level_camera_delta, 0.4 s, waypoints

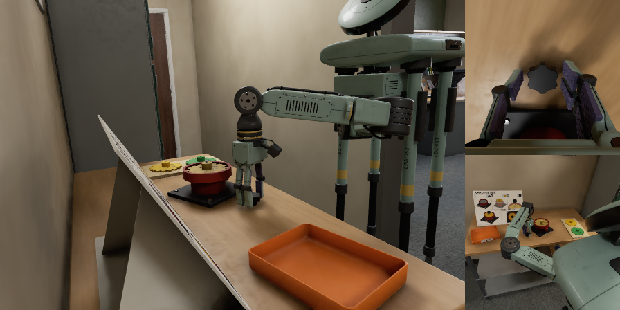R 37 292 791, 0 100 0, -62 0 -79, 56. Camera 317, -1 22 97, 100 5 0

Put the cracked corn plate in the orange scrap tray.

R499441500496553505500
